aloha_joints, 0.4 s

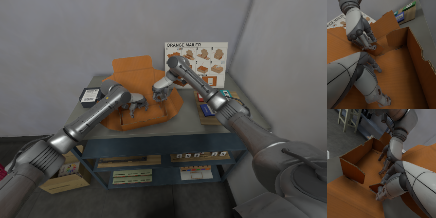R joints 50 35 -23 78 80 -89 -52, 711 -208 895, 2 0 -100, 8 100 0, 0, tips 19 44 122, 19 58 123, 7 48 68, -11 47 60. L joints 57 16 -49 79 60 -64 -9, 696 -83 858, 2 -1 -100, -38 93 -2, 52, tips 10 0 133, 15 -88 135, 7 -47 79, -11 -43 70. Torso joints 706. Base. Head -19 44. Camera 130 -26 1410, 69 -24 -69, -32 -95 0
[1.003, 0.284, -0.858, 1.384, 1.039, -1.121, -0.157, 0.50, 0.010, 0.000, 0.133, 0.015, -0.088, 0.135, 0.007, -0.047, 0.079, -0.011, -0.043, 0.070, 0.869, 0.603, -0.401, 1.361, 1.403, -1.555, -0.915, 0.00, 0.019, 0.044, 0.122, 0.019, 0.058, 0.123, 0.007, 0.048, 0.068, -0.011, 0.047, 0.060, 0.706, 0.000, 0.000, 0.000, -0.330, 0.759]

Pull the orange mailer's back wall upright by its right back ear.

[0.995, 0.276, -0.870, 1.364, 1.035, -1.120, -0.156, 0.54, 0.010, -0.002, 0.134, 0.016, -0.100, 0.135, 0.007, -0.047, 0.079, -0.011, -0.043, 0.069, 0.825, 0.602, -0.405, 1.395, 1.405, -1.553, -0.906, 0.00, 0.021, 0.065, 0.111, 0.024, 0.037, 0.109, 0.007, 0.048, 0.068, -0.011, 0.046, 0.060, 0.705, 0.000, 0.000, 0.000, -0.328, 0.759]
